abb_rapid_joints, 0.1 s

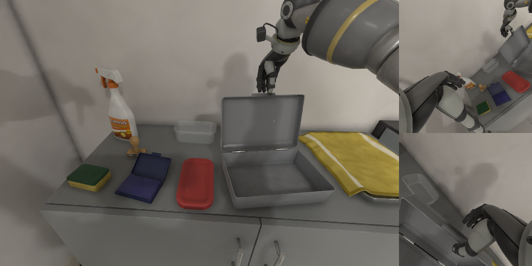R joints 138 20 -80 46 -99 84 -162, 865 -152 230, -21 -4 -98, 97 15 -21, 45, tips 13 10 104, 18 68 106, 3 68 105, -10 69 102, -23 70 92. L joints 165 54 -65 106 99 -115 53, 547 233 446, 0 0 -100, -100 0 0, 81, tips 13 10 103, 18 -89 104, 3 -89 105, -11 -90 102, -24 -88 86. Torso joints 108. Camera 345 6 394, 85 6 -53, 7 -100 0
T_ROB_R: MoveAbsJ [138.1,19.8,-80.5,46.4,-99.0,84.4,-162.3], vmax, fine, tool0;
T_ROB_R: g_MoveTo 45.1;
T_ROB_R: Set_thumb [12.5,10.5,104.5];
T_ROB_R: Set_index [17.6,68.0,105.6];
T_ROB_R: Set_middle [3.4,68.3,105.3];
T_ROB_R: Set_ring [-10.4,69.1,102.3];
T_ROB_R: Set_little [-23.4,70.4,91.6];
T_ROB_L: MoveAbsJ [164.9,54.4,-65.2,105.7,99.0,-115.1,53.5], vmax, fine, tool0;
T_ROB_L: g_MoveTo 80.6;
T_ROB_L: Set_thumb [12.6,10.3,103.3];
T_ROB_L: Set_index [17.7,-89.0,104.3];
T_ROB_L: Set_middle [3.4,-89.5,105.3];
T_ROB_L: Set_ring [-10.6,-90.1,102.1];
T_ROB_L: Set_little [-23.6,-87.9,85.7];
Set_torso [108.1];

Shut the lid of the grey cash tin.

T_ROB_R: MoveAbsJ [135.5,25.8,-80.6,57.8,-100.6,81.0,-157.1], vmax, fine, tool0;
T_ROB_R: g_MoveTo 43.0;
T_ROB_R: Set_thumb [12.5,12.5,104.5];
T_ROB_R: Set_index [17.6,66.0,105.6];
T_ROB_R: Set_middle [3.4,66.3,105.3];
T_ROB_R: Set_ring [-10.4,67.1,102.3];
T_ROB_R: Set_little [-23.4,68.4,91.6];
T_ROB_L: MoveAbsJ [165.0,54.4,-65.2,105.7,99.1,-115.1,53.6], vmax, fine, tool0;
